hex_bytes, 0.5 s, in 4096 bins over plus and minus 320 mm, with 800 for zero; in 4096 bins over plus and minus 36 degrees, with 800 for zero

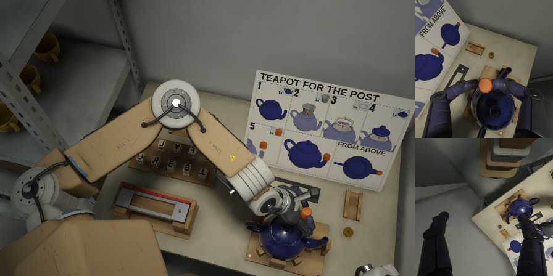R 214 829 82, 0 100 0, -56 0 83, 126, tips 0 -74 146, 0 74 147. L 213 993 337, 59 80 11, 18 1 -98, 18, tips 0 20 129, 0 -15 130. Base. Camera 1954, -4 87 49, 100 4 0

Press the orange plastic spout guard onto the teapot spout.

7FF7FC8018008008000008008008008008008007EA8F68AA6B37FA9C5F8D800800800800800800800800800
